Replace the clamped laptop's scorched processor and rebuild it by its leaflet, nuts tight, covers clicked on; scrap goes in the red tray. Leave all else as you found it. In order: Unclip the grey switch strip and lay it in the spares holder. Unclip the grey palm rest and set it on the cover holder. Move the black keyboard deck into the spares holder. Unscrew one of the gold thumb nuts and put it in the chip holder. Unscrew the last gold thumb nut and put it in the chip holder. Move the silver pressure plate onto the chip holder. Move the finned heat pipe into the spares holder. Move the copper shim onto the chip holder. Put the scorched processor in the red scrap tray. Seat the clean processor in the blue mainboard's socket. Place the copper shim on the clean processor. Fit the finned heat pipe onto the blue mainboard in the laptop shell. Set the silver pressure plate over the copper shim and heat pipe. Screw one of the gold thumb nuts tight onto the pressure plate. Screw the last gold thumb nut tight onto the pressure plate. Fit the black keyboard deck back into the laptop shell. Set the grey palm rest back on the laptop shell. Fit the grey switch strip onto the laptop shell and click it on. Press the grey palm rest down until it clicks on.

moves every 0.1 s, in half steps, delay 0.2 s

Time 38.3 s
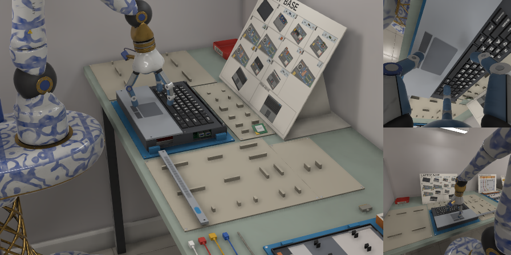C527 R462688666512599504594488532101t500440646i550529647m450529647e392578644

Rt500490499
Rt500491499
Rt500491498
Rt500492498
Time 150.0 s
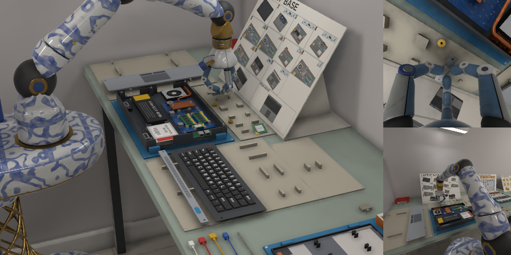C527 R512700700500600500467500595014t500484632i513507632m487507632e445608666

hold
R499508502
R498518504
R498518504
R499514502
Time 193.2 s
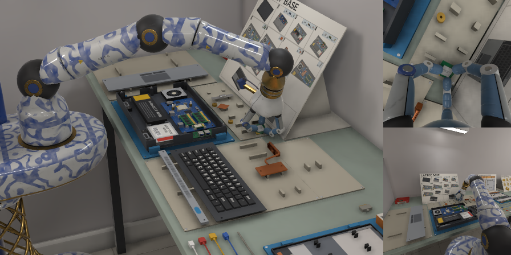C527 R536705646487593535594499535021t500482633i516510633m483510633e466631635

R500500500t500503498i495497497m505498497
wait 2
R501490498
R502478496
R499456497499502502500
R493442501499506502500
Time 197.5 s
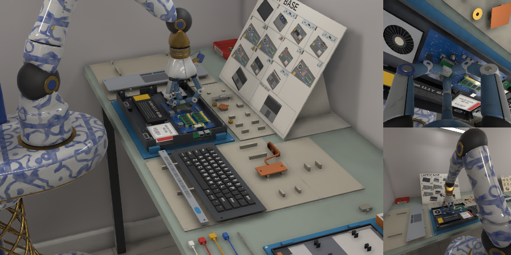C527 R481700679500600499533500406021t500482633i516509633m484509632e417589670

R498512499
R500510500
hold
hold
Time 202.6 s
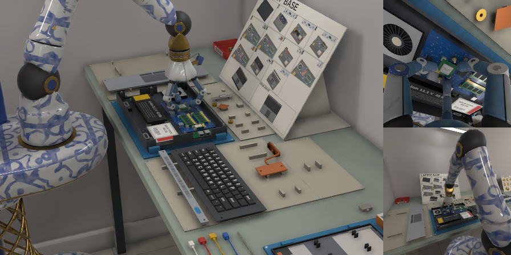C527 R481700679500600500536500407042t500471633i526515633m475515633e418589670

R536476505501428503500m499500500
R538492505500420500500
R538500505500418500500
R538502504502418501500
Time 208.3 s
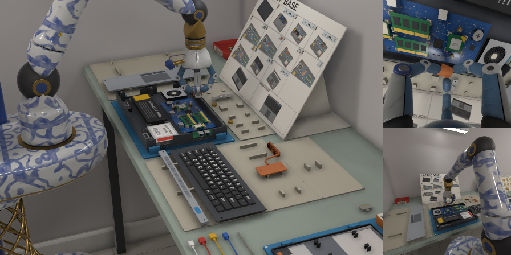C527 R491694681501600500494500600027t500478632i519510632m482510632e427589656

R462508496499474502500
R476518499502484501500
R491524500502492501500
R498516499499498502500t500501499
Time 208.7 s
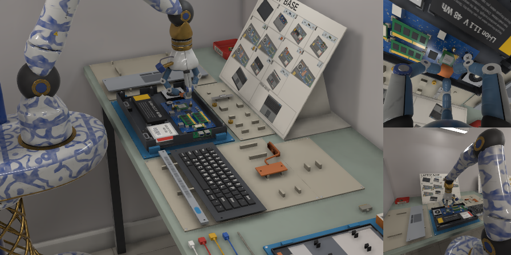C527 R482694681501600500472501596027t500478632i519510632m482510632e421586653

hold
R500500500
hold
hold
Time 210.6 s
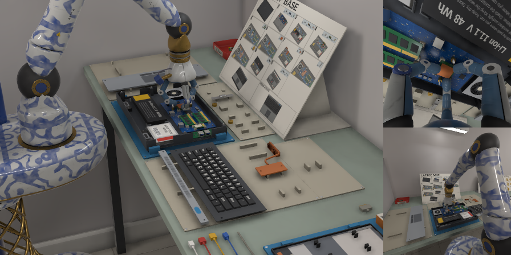C527 R480703680500600500471500596027t500478632i519510632m482509632e425588655

Rt500498500i502501500m498501500
Rt500497500i503501500m497501500
Rt500496500i503502500m497502500
Rt500492501i507504501m492505501
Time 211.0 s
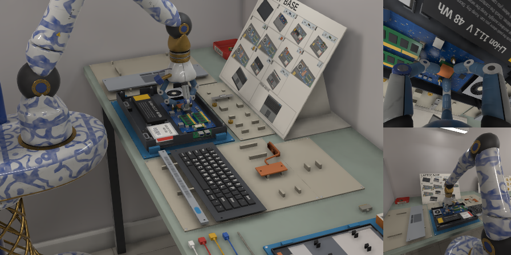C527 R480703680500600500471500596030t500476632i520511632m480510632e425588655

Rt500491504i509506505m490507505
Ri508505505m491506505
R498502499500502500500i508505505m492505505
Ri508506505m498502501
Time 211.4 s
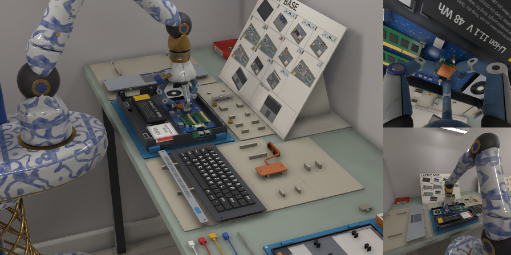C527 R481702680500600500471500596043t500469634i525514633m475514633e425588655

Ri509506505
Ri510507506
Ri511507506
Ri512508506
Rt500499500i513508506
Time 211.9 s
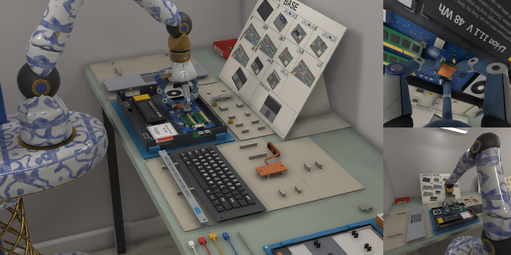C527 R481702679500600500472500596051t500466636i526515635m469518637e425588654

Ri514509506
Ri515509506
R499492502i504503501
R500472500t500500501
R510460485501508498500t500499501i497499499
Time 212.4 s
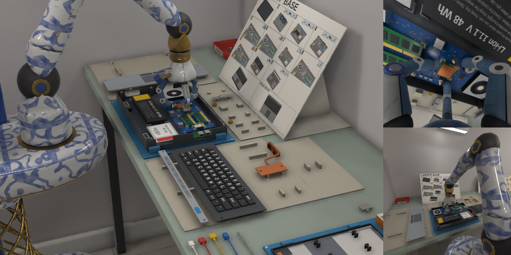C527 R480702680499600500472500596059t500465636i535520639m469518637e425588654

R527460455501526498500i495497498
R544472430500540500500i495497498
R552488419500546500500
R555498413500550500500
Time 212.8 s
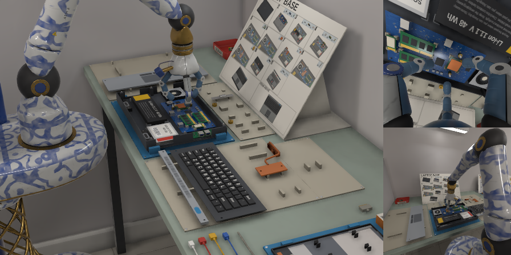C527 R483695675501600500480500598059t500464637i534520639m469518637e421586652

R553500412500550500500
R553500412501550498500
R553500412501550498500
R554502411501550498500
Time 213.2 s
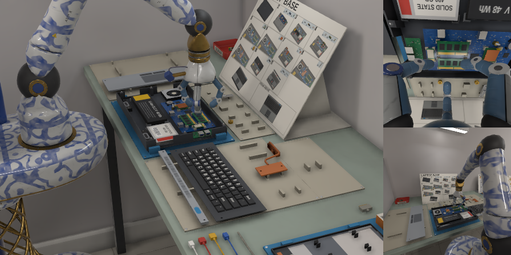C527 R496694655500600501520499598057t500464637i531519638m469518637e427588648

R554502411501550498500
R553500412500550500500e543528486
R553500412500550500500
R553502412499550497500
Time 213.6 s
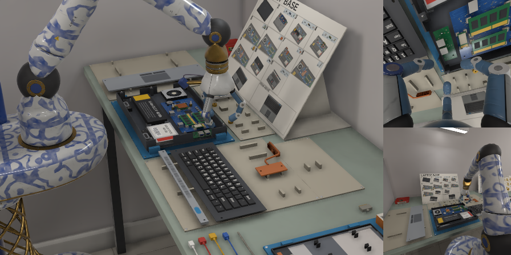C527 R507694636501600502555498583057t500464637i531519638m469518637e435593643

R551502412499552497500
R553502412501550498500
R553502412501550498500
R553502412501550498500
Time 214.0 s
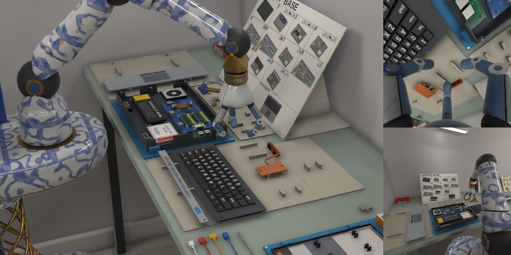C527 R519694617502600502583497556057t500464637i531519638m469518637e445601639

R551500412499550497500
R548508419499546497500
R540522433501538498500
R527530455501526498500
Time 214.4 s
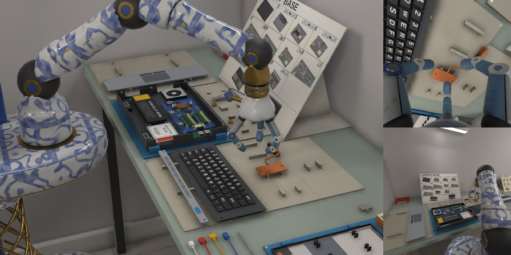C527 R530694598503600501597497523057t500464637i531519638m469518637e455613630

R513532479499512497500
R504522496499504497500
hold
R500502500
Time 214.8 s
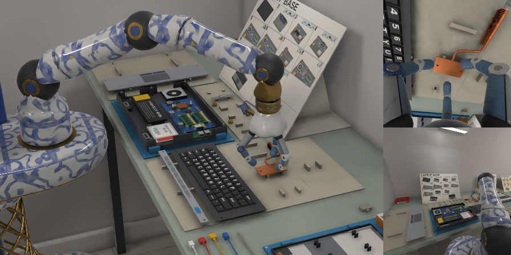C527 R535700590503600501600497507057t500464637i531519638m469518637e461624623

hold
hold
hold
R496508500
R494518499500502500500
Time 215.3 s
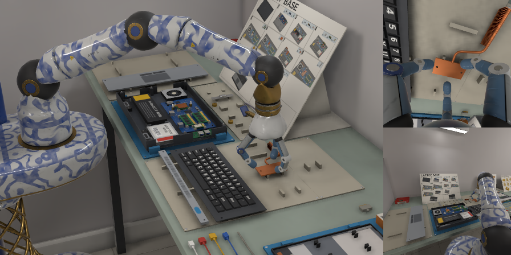C527 R535700590504600501600496506057t500464637i531519638m469518637e461625623

R496520500
R500514500
R500508500
hold
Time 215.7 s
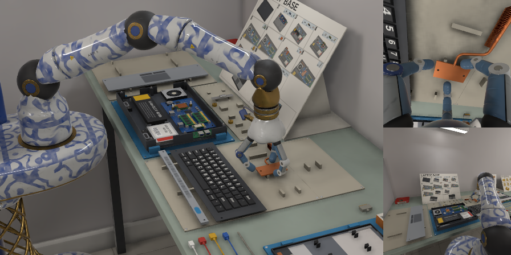C527 R534703590504600501600496505057t500464637i531519637m469518637e461625623

Ri501500501
hold
Rt500502499i498499497m503498497
Rt500505495i496498496m505497495
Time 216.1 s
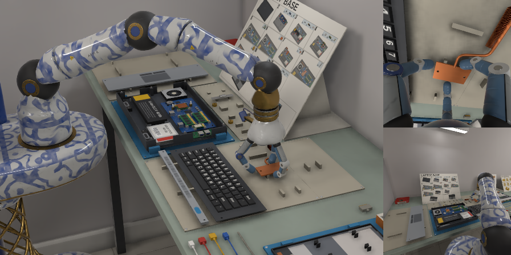C527 R534704590504600502600496506056t500464637i530517636m469518637e461625623

Rt500505496
Ri496498498m504498498
Ri496498500m504497500
Ri499500500m500499500
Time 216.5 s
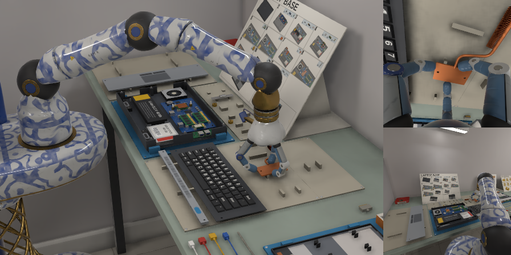C527 R534704590504600501600496505047t500468633i527515633m473516633e461625623

Rt500500502i497499498m503498498
Rt500501501i495498497m505498497
Rt500502500i494497498m506497498
Rt500504498
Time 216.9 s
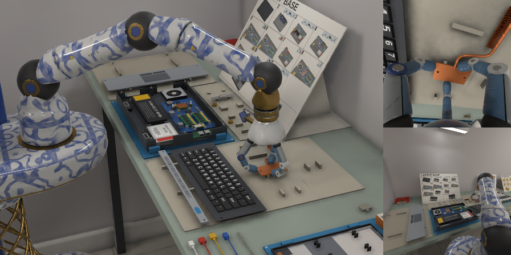C527 R534704590504600501600496506045t500468634i526514633m474515632e461625623

Ri493497498m506497498
Rt500503498i494498498m505498498
Rt500502499
hold
hold
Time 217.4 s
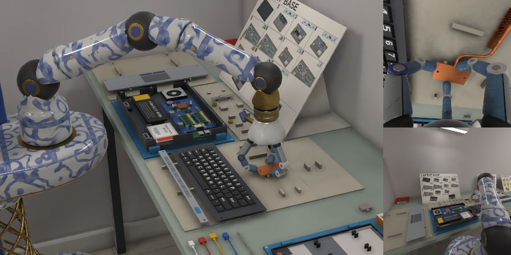C527 R534704590504600501600496506044t500469633i526514633m474514632e461625623

R500490500
R500478500
R500458500
R496442504
R483440525
R468448551
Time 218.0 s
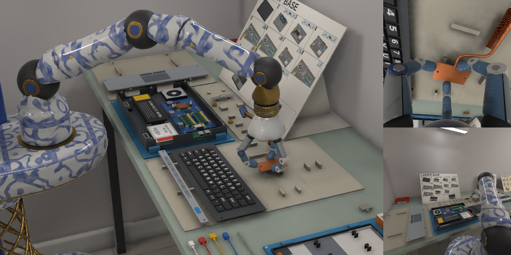C527 R534700590504600501600496506044t500469633i526514633m474514632e460623624

R457468572499500502500
R450486582
R445496587e456442561
R444498588501498503500e453450557
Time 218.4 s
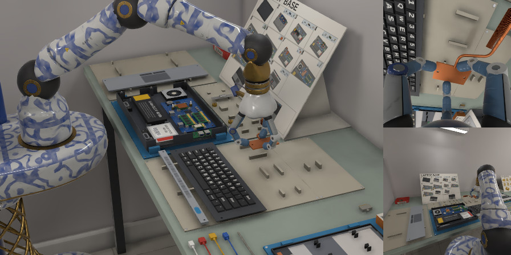C527 R530690598504600501600496505044t500469633i526514633m474514632e454611631

R444498588e453456548
R444498588498500504500e451458540
R444496588e451462536
R445498587e452468534
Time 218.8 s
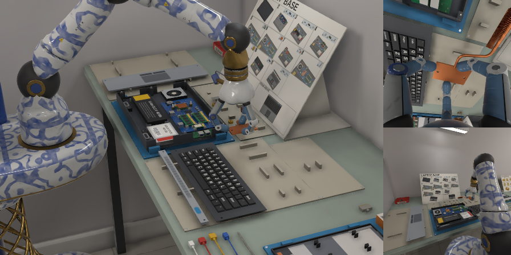C527 R516690619504600501600496506044t500469633i526514633m474514632e443599643

R445498587501500503500
R445498587
R444498588501498503500
R445498587
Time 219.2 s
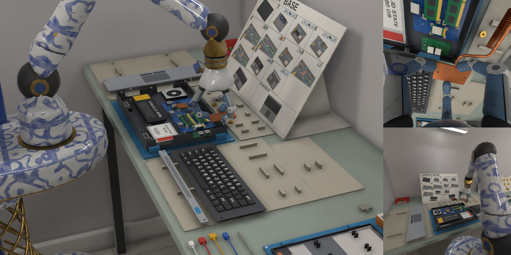C527 R504690637503600500600497506044t500469633i526514633m474514632e432591651

R445496587501500503500
R445498587
R444498588501500503500m506499498
R446500585
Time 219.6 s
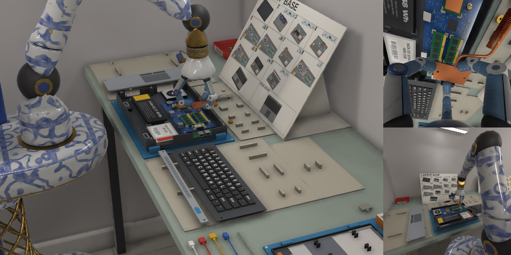C527 R492689656502600500600498506044t500469633i526514633m474514632e422587655

R452506577
R461512563
R477520538
R490524515
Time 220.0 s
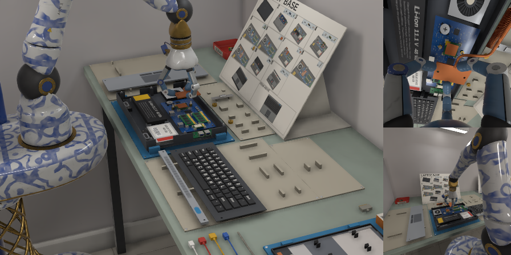C527 R481690674501600500600499506044t500469633i526514633m474514632e415584658

R496516503
hold
hold
hold
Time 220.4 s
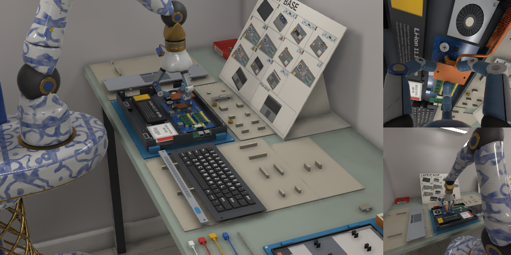C527 R478694679500600500600500506044t500469633i526514633m474514632e415585660

hold
R502508501501498503500
R502518501501496503500
R500520500
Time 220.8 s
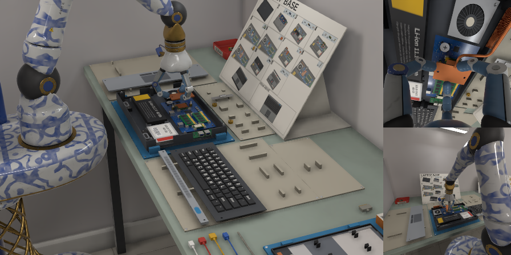C527 R478694679500600500600500506044t500469633i526514633m474514632e415585660

R498514499500498500500
R500512500
R500512500
R500512500
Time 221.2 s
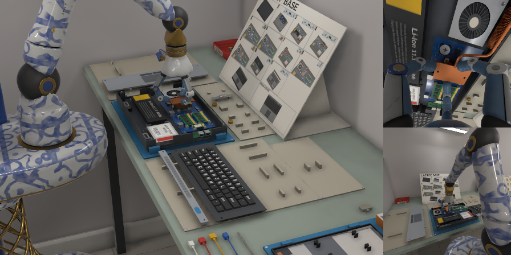C527 R478698679499600500600501508044t500469633i526514633m474514632e418586661

R500510500
R500510500
R498510499i494498496m505499499
hold
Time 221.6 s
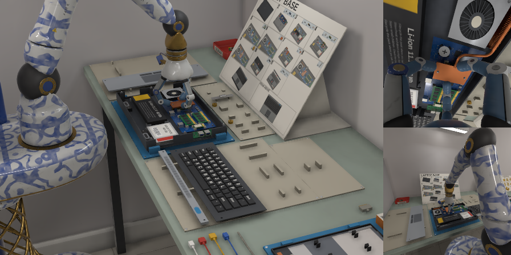C527 R478701679499600500600501508044t500469633i526514633m474514632e419587662

R500502500
hold
R500502500
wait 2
Rt500501500i497499499m503499500
Rt500500501i499500500m501500500
Rt500499500i501500500m499500500
Rt500498500i502501500m498501500
Rt500497500i502502501m498502501
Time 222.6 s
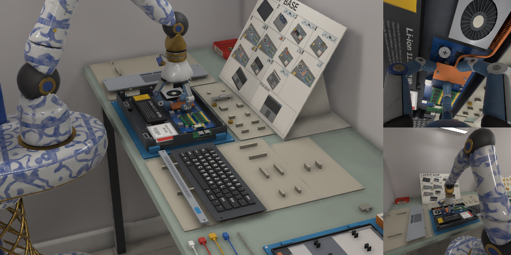C527 R478702679499600500600501508044t500469634i526514632m474515633e420587663

Rt500497501i503502502m497502502
Rt500496503i505503505m496503504
Ri503503504m497502503
Rt500499502i501502502
hold
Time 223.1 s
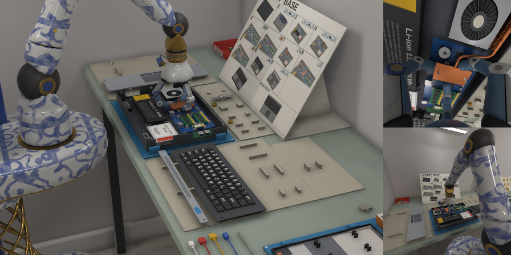C527 R478702679499600500600501508052t500465635i530516635m471517635e420587663

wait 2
R500496500
R500490500
R500486500
R500486500
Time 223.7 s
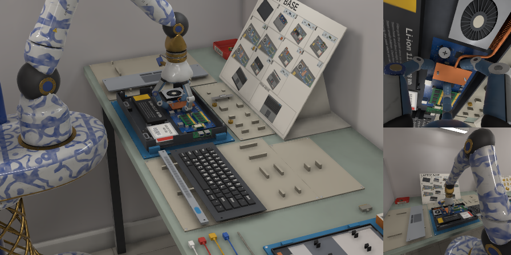C527 R478702679499600500600501508056t500464637i531518637m469518636e420587662

R500490500
hold
hold
hold
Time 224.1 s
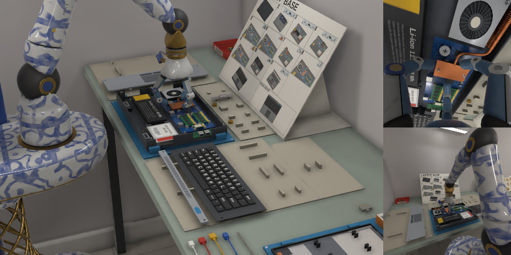C527 R478699679499600500600501508056t500464637i531518637m469518636e418587662

R504480502500496500500t500507496i495497496m505497496
R509462504500488500500t500513496i490494496m510494496
R526470515500460500500t500512497i490494497m510494497
R543490526500432500500t500506499i493496499m505497499
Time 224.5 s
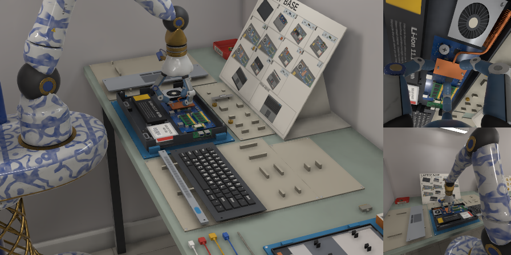C527 R478698680499600500600501510053t500466636i530517636m470517635e418586661

R553500533500420500500m504498499
R553500533502418501500t500501500m502499500
R554500531502416501500m502499500
R554500531503416499500
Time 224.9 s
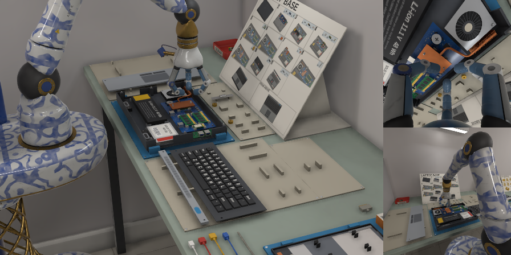C527 R487694685499600500582501557030t500477633i520512633m480512632e422589662

R553500533503416499500
R553502533501418498500
R555502532501418498500e541532512
R553502533503418499500
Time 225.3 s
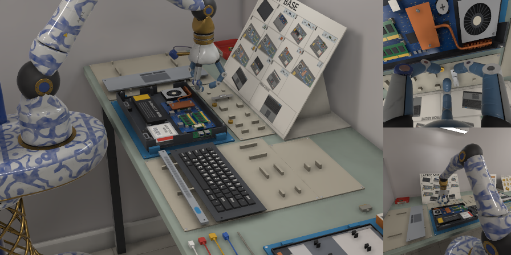C527 R499694692499600499533501594029t500478633i520511633m481511632e433595664

R545512527504428497500
R537524521504444497500
R521530513501466498500
R508528506
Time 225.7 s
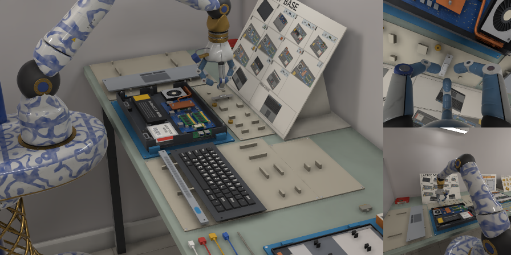C527 R510695699499600500477500597029t500478633i520511633m481511632e442602666

R500516500501498498500
R498506499
hold
hold
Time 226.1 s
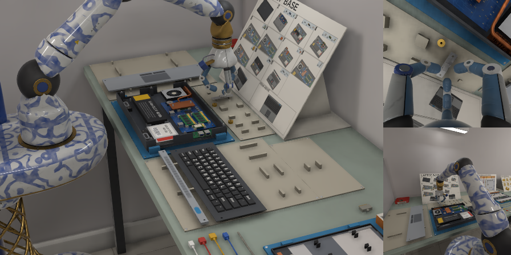C527 R511700700500600500467500594029t500478633i520511633m481511632e446606666

hold
R500510500
R498520499
R499520497
R499514497
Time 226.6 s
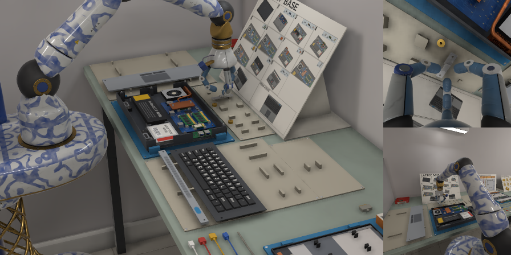C527 R511701700500600500467500595029t500478633i520511633m481511632e446606666

R500508500
hold
hold
hold
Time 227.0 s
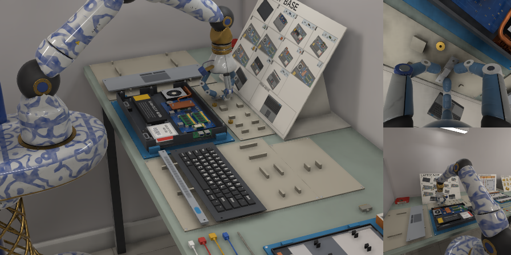C527 R511705700500600500467500595029t500478633i520511633m481511632e447607666

Rt500503500i496498500m503498500
Rt500504500i495497500m504498500
Rt500504500m504498500
Rt500504500i495497500m504498500
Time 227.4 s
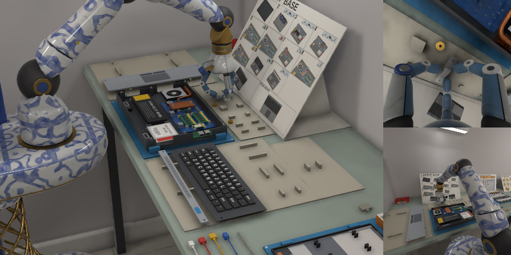C527 R511705700500600500467500595027t500479633i519511633m482511633e447607667

Rt500504500i496497500m504497500
Rt500504500m504498500
Rt500500499i498499499m501499499
Rt500502497i496498496m504498496
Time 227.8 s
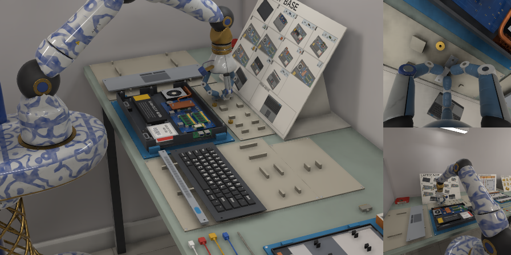C527 R511705700500600500467500595016t500484633i513507633m486508633e447607667

hold
Rt500503498i496497497m504497497
Rt500503499i496498498m504497498
hold
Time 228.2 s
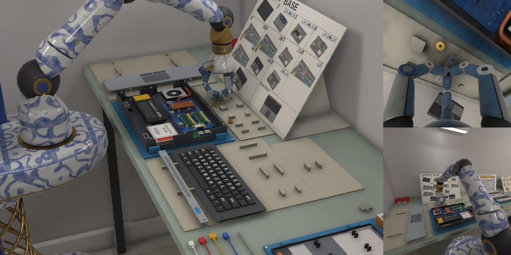C527 R511705700500600500467500595014t500484632i512507632m487508632e447607667

hold
R500490500i496497498
R498476499
R494454495
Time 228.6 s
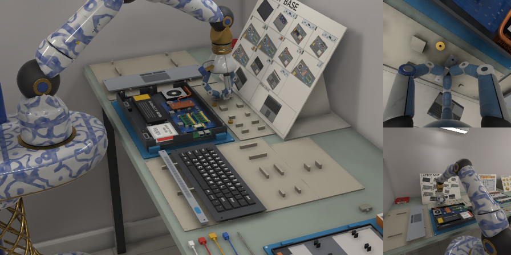C527 R511704700500600500467500595014t500484632i512507632m487508633e447607667

R482442487
R453458470
R423480452
R410492444
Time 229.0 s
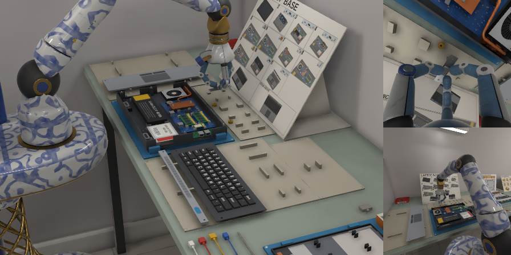C527 R508695698500600500467500595014t500484632i512507633m487507633e443603665

R408496443i495497497m505497497
R415500446t500504498m506497496
R427502454i495497496
R451510469
